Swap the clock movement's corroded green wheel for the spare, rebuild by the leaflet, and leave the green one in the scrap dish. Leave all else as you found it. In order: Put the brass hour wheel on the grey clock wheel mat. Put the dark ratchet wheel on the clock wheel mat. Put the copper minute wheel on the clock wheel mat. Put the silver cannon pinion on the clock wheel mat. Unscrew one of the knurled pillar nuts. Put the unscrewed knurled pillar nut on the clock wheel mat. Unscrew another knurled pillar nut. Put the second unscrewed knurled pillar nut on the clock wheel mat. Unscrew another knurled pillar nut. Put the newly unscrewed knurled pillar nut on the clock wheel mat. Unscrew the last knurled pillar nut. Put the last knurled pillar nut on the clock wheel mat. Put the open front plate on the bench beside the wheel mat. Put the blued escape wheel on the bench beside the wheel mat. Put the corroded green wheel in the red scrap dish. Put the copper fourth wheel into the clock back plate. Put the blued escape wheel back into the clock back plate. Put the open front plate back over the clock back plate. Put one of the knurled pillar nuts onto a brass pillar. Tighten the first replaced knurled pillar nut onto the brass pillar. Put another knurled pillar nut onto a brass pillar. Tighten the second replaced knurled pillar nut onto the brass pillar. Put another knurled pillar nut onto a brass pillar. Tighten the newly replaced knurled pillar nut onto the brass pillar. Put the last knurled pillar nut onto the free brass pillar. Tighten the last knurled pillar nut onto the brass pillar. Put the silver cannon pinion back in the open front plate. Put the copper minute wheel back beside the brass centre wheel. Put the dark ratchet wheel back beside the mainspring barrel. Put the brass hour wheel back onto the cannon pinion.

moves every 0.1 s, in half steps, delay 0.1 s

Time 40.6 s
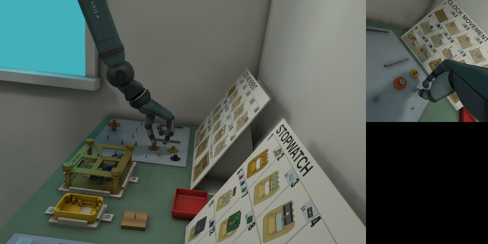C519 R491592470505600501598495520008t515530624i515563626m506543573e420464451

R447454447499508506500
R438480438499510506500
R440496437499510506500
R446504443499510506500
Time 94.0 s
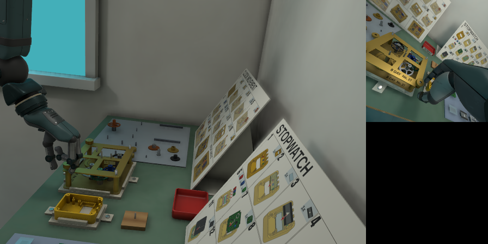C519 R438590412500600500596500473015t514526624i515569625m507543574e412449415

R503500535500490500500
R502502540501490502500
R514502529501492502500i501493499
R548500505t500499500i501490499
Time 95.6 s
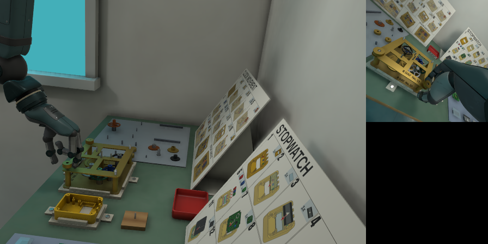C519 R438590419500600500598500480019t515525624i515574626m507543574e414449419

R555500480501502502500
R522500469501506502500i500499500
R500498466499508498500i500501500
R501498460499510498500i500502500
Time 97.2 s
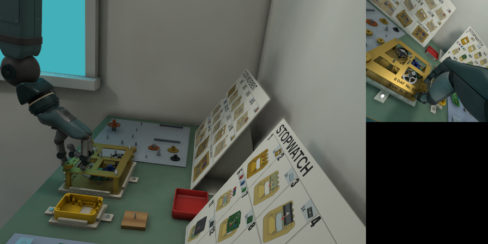C519 R444590415499600500597501478021t518519625i515569626m507543574e413449419

R490500473499508498500t497507499
R453502500t500508499
R444500521500498500500t500504500
R477498529500494500500t501500500
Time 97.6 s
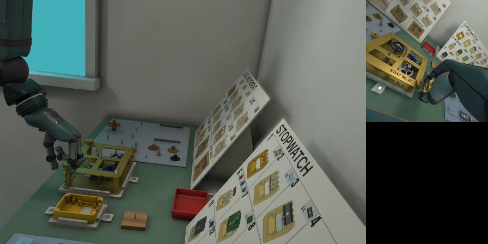C519 R438590412500600500596500474015t514526624i515569625m507543574e413449415

R511500522500492500500
R526502508
R522500499t500499500i500496499
R510496497i500498500
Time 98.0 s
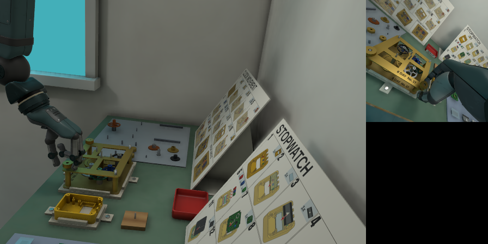C519 R440590415500600500597500477017t515525624i515570625m507543574e413449418

hold
hold
Rt500504500i500495500
hold
Ri500494500
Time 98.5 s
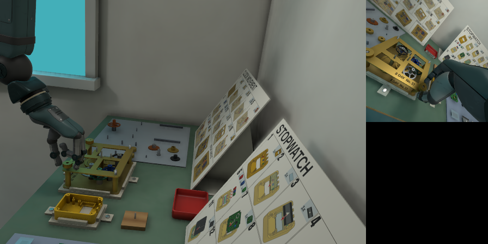C519 R441590415500600500597500477015t515525624i515568626m507543574e413449418

Rt500503500i500495500
Rt500503500i501495500
Rt500499500i500498499
Rt500504499i501494498
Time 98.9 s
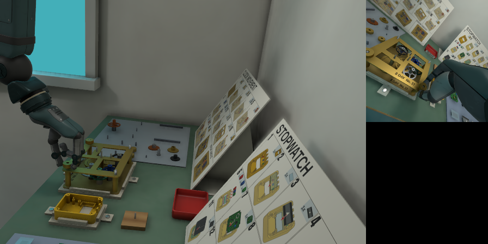C519 R441590415500600500597500477009t515529624i515563626m507543574e413449418

Rt500509498i501490497m500500497
Rt501513496i502487496
Ri502488496m500500497
Rt502513496i502488496m500500497
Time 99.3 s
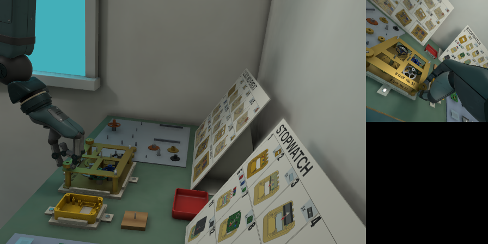C519 R441590415500600500597500477008t515529624i515561625m507543572e413449418

Ri502487496m500500497
Rm500500497
Rt501512497m500500497
hold
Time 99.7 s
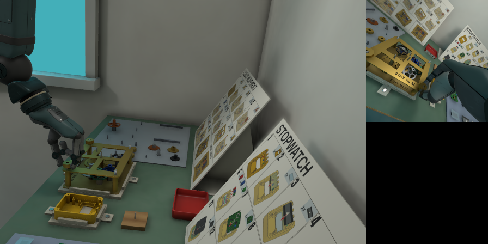C519 R441590415500600500597500477007t515530624i515561625m507543568e413449418

R500496500t501511497i502488496m500500497
R500482500t501510498i502489497m500500497
R500468503t501509498i501490497
R500460517500496500500i501491497m500501498
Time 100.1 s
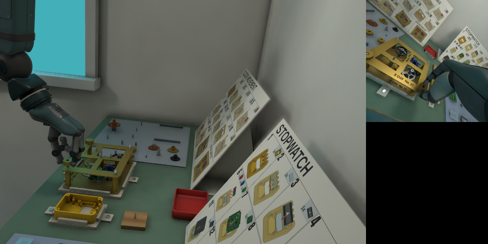C519 R441587415500600500597500477008t515529624i516561625m507544565e412447418

R501460536500490500500t501509498
R501472566500482500500t501508498i501492498
R501484590500476500500
R502492602501472502500i501493498
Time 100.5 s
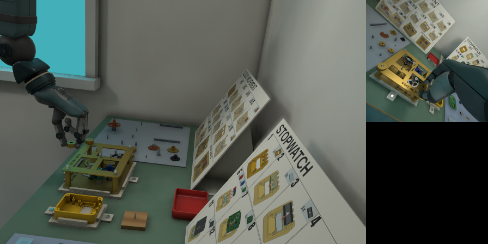C519 R441580425500600500599500487009t515529624i515561625m507545563e408440424

R503498606501470502500
R502502609502470499500
R502508609502472499500
R502522605501472502500
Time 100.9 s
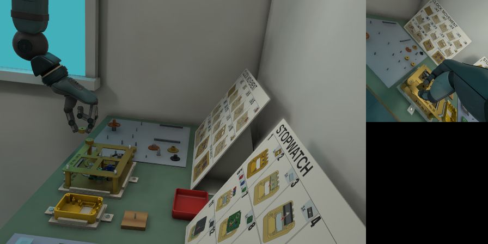C519 R441580448500600500600500509009t515529624i515561625m507545563e408439439

R500542596501476502500
R501566566502484499500
R499584533
R499578513502498499500
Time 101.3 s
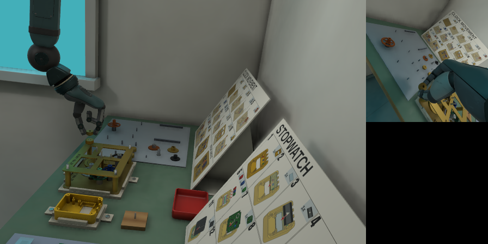C519 R441591464500600499597500524009t515529624i515561625m507545563e412447452

R499560506
R498538501
R498522501t501506499i501495499
R500510500t500502500i500498500
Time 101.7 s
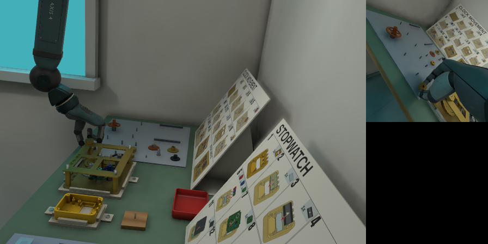C519 R441602465500600500597500524009t515529624i515561625m507545563e418461455

Rt500499500i500501500
Rt500497500i500504500
R500502500t500495500i500506500
Rt500494500i499509500m500501503
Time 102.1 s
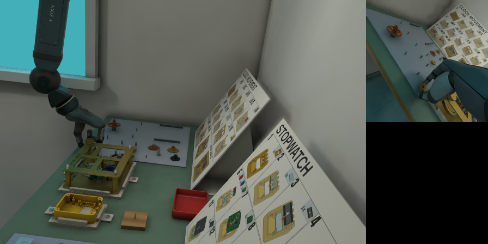C519 R441603465500600500597500524011t515527624i516562626m507545563e418462455

Rt500498500i499509500m500499504
Ri499508500m499499508
Rt500502500i500506500m499499508
Rt500501500m500500503
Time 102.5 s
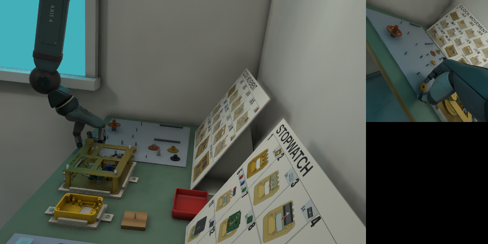C519 R441603465500600500597500524019t515523624i515570625m506543569e418462455

Ri500502500m500500502
Rm500500502
Ri500499500
R500498500m500500502
R500488500i500498500
R500474500i500497500
R500454500
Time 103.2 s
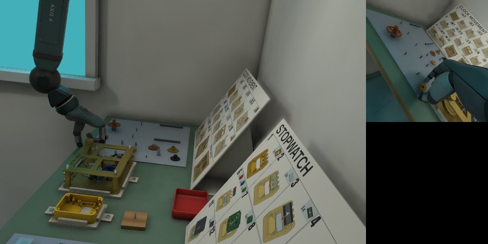C519 R441602465500600500597500524019t515524624i515572625m506543574e418461455

R499438496
R502424486500504500500
R506420474500508500500
R509446454500512500500
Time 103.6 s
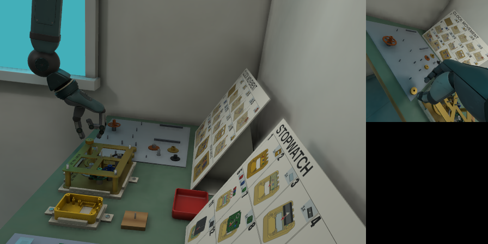C519 R441589463500600500597500523017t515524624i515570625m506543574e413449453

R510480441498516501500
R510506453500512503500
R506516474500508500500
R501512487
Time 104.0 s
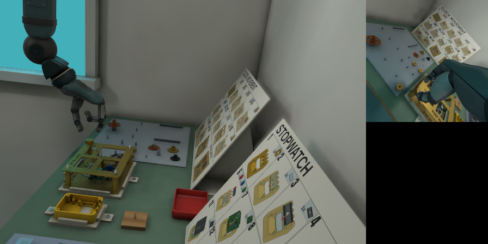C519 R443583454500600500599500514017t515524624i515570625m506543574e410442445

hold
R500500497
hold
hold
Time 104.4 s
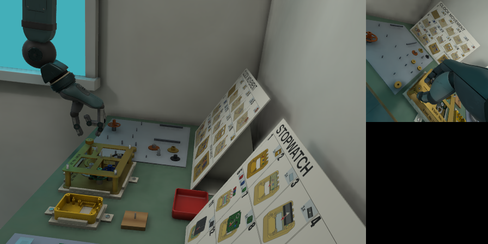C519 R443584452500600500599500512017t515524624i515570625m506543574e411444444

hold
hold
R500512500
R501524502
R501526502
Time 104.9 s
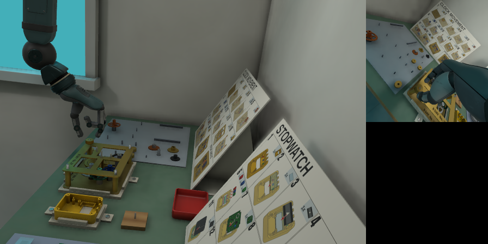C519 R443586452500600500599500512017t515524624i515570625m506543574e412445444

R498522501
R486512501
R474504502500498500500
R473500514500494500500
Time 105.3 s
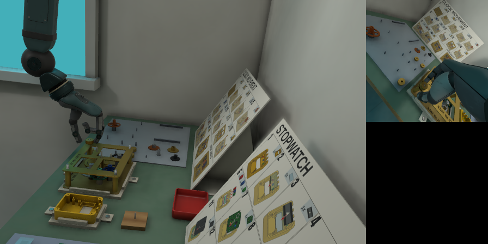C519 R442590452500600500599500513018t515524624i515571625m506543574e415449445

R483500524500492500500i500496500
R521500522i501492500
R557500511i501492499
R549500489501504502500i500498500
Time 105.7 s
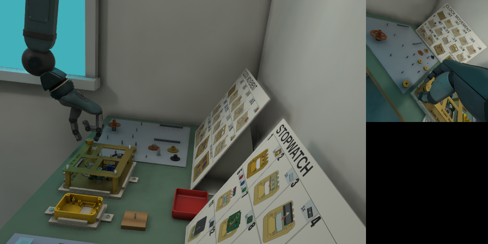C519 R443590456501600500599499517017t515524624i515569626m506543574e414449447

R518500470501508502500i500501500
R510498463500510500500
R511498465499508498500t495506499
R480500475499506498500t495509499
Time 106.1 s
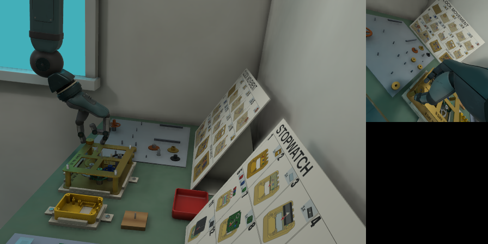C519 R447590451499600500599501511024t518518625i516569626m506543574e415449444

R443500489500502500500t497509499
R451498511500496500500t500503500
R481500528500492500500t501499500
R490502537500490500500
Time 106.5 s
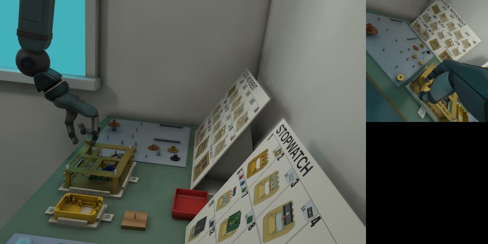C519 R440590450500600500599500511017t514527624i514573626m506543574e415449443

R488502538500490500500i501493499
R520500528i501491499
R557500511i501491498
R549500489500504500500i500498499
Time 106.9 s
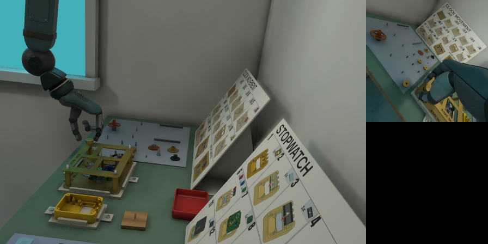C519 R443590456500600500599500516016t515525624i515569625m506543574e414449447

R517500473500508500500i500501500
R511498465500510500500
R511498465500508500500t494505499i500502501
R480498475t494509499
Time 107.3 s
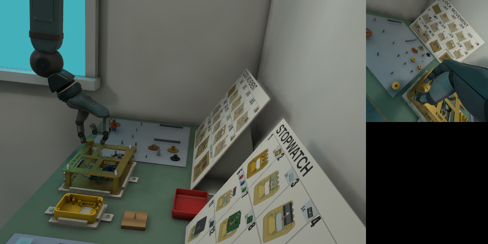C519 R447590452499600500599501511023t519518625i515568625m506543574e415449444

R443500489t497510498
R451500511500496500500t500503500
R481500528500492500500t501499500
R489502535500490500500
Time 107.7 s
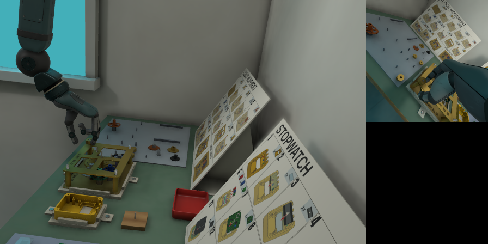C519 R440590450500600500599500511017t514526624i514574626m506543574e415449443

R490502537500490500500i501493499
R522500526i501491498
R558500512i501491498
R547500490500504500500i500498500
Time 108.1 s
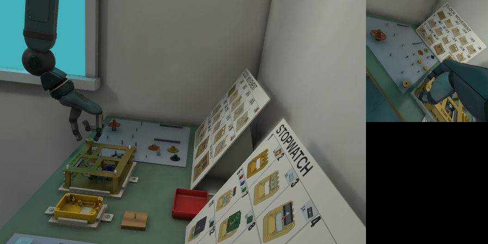C519 R443590456500600500599500516016t515525624i515569625m506543574e414449447

R516500471500508500500i500501501
R511498465500510500500
R511498465500510500500t495505499
R480500475t495509499
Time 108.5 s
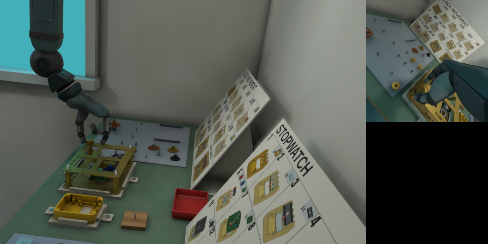C519 R448590451499600500599501511024t517517625i515569626m506543574e415449444

R443500489t497510499
R451500511499496498500t500503500
R481500528500492500500t501499500
R490502537500490500500
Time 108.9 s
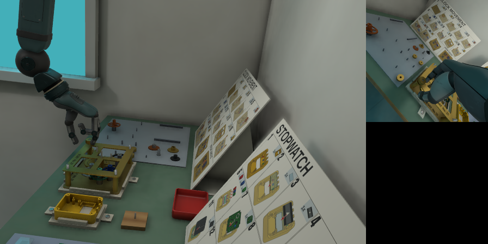C519 R440590450500600500599500511017t514527624i514573626m506543574e415449443

R490500537500490500500i501494499
R520500528i501491498
R557500513i501491498
R549500489500504500500i500498500
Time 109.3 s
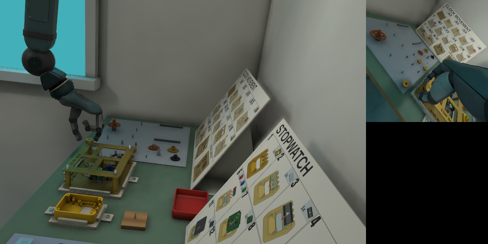C519 R443590456500600500599500516016t515525624i515569625m506543574e414449447

R518500470500508500500i500501501
R511498465500510500500
R511500465500508500500t494505499i500501500
R480500475t494509499
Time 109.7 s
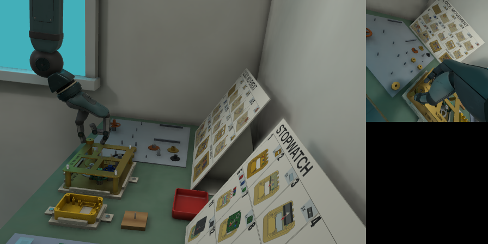C519 R448590451499600500599501510024t518517625i515569626m506543574e415449444

R443500489t497510499
R451498511500496500500t500503500
R481500528500492500500t501499500
R491502536500490500500
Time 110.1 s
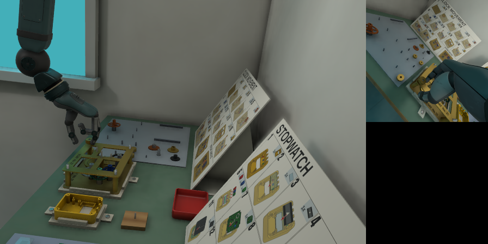C519 R440590450500600500599500511017t514526624i514573626m506543574e415449443

R490500537500490500500t501498500i501494499
R520500528i501491499
R555500512i501491499
R549500489501504502500i500498500
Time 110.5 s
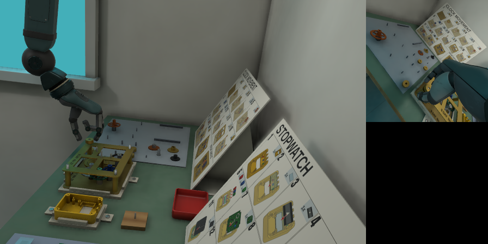C519 R443590456500600500599500516017t515524624i515569625m506543574e414449447

R519500472501508502500i500501500
R511498465500510500500
R510500463500508497500t494506499
R480500475500506497500t494509499
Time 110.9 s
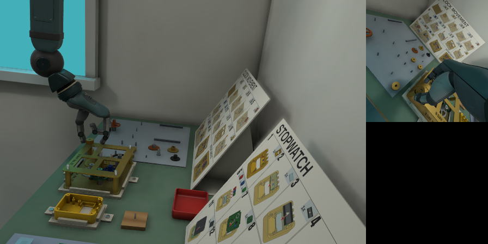C519 R447590452499600500599501511023t519517625i515568625m506543574e415449444

R443500489500502500500t497510499
R451498511500496500500t500503500
R481500528500490500500t502499500
R490502537498488501500
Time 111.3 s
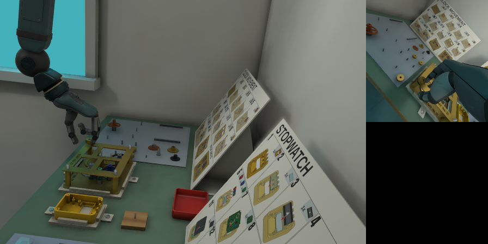C519 R440590449500600500600500510016t513527624i515571625m506543574e415449443

R490502537498490501500
R520500528500494500500i501491499
R557500513500500500500i501491499
R549500489501506502500i500498500
